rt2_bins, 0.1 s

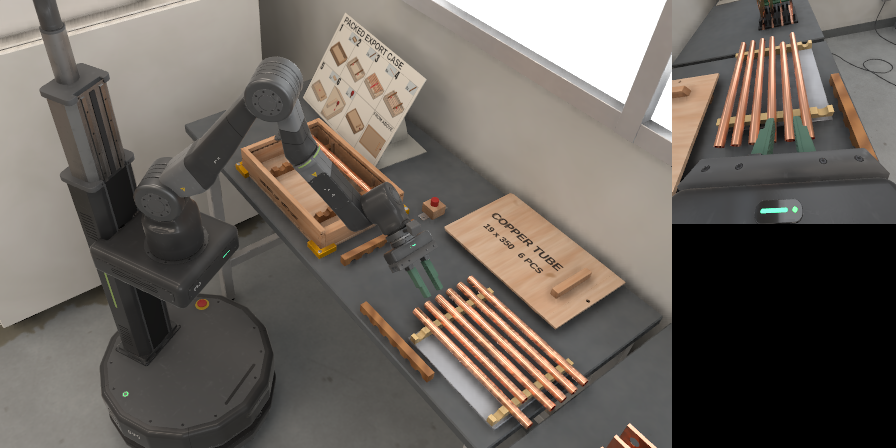R 725 85 82, 74 -31 -60, -45 -89 -8, 25. Base. Camera 947 -870 1225, -31 64 -70, 89 46 3

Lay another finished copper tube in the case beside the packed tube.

0 142 116 127 126 129 128 196 128 128 128
